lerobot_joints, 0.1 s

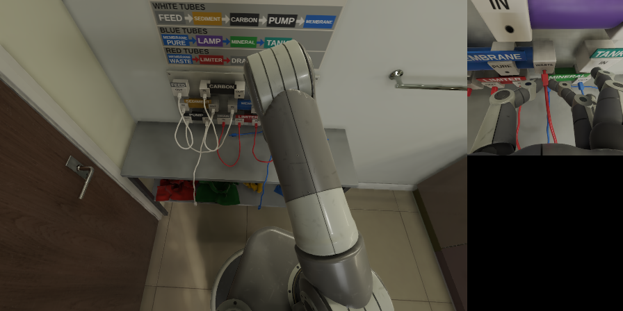R joints -45 53 -20 114 16 -36 118, 683 264 975, 74 18 -65, 23 -97 0, 7, tips 0 -16 174, 30 94 176, 0 14 178, -30 99 175. Torso joints 917. Base. Head 22 60. Camera 1 182 1769, 47 19 -86, 37 -93 0
{"j1.pos": -45.0, "j2.pos": 52.5, "j3.pos": -20.2, "j4.pos": 113.8, "j5.pos": 16.2, "j6.pos": -35.9, "j7.pos": 117.6, "grip.pos": 5, "thumb_x.pos": 0.0, "thumb_y.pos": -16.0, "thumb_z.pos": 174.3, "index_x.pos": 30.3, "index_y.pos": 94.1, "index_z.pos": 175.9, "middle_x.pos": 0.0, "middle_y.pos": 14.4, "middle_z.pos": 178.3, "ring_x.pos": -30.3, "ring_y.pos": 98.9, "ring_z.pos": 174.9, "t1.pos": 916.7, "forward.pos": 0.0, "left.pos": 0.0, "turn_left.pos": 0.0, "pan.pos": 21.9, "tilt.pos": 59.8}

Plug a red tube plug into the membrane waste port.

{"j1.pos": -48.3, "j2.pos": 56.3, "j3.pos": -22.1, "j4.pos": 115.4, "j5.pos": 24.6, "j6.pos": -48.9, "j7.pos": 121.2, "grip.pos": 0, "thumb_x.pos": 0.0, "thumb_y.pos": 4.6, "thumb_z.pos": 164.7, "index_x.pos": 30.3, "index_y.pos": 94.2, "index_z.pos": 175.9, "middle_x.pos": 0.0, "middle_y.pos": -21.9, "middle_z.pos": 158.5, "ring_x.pos": -30.3, "ring_y.pos": 98.6, "ring_z.pos": 175.1, "t1.pos": 917.3, "forward.pos": -0.1, "left.pos": 0.0, "turn_left.pos": 0.0, "pan.pos": 21.9, "tilt.pos": 59.8}
